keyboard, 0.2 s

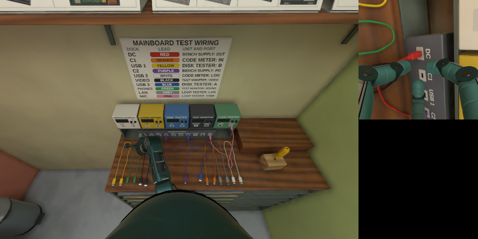R -211 746 467, -22 62 76, 58 -55 61, 25, tips 0 -21 152, 17 10 152, -18 10 153. Base. Head 0 50. Camera 832, 0 77 64, 100 0 0

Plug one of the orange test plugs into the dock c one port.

> d18 r2 s15 i4 q13 l5
